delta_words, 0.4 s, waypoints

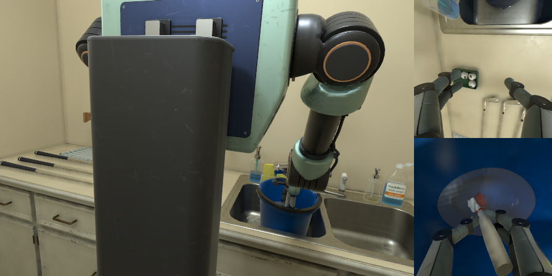R 367 485 950, 1 97 24, 6 -24 97, 6, tips 0 -13 144, 12 11 146, -12 9 146. L 33 260 1134, 8 97 22, -31 24 -92, 76, tips 0 47 145, 12 -46 147, -12 -45 147. Base. Camera 510, 1 21 98, 100 -6 0

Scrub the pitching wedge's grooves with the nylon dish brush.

R right 0 tipaway 0 close 6t500524487i500479490m500482491 L near 1 tipaway 0 open 1t500501500i500500500m500500500 B500500500
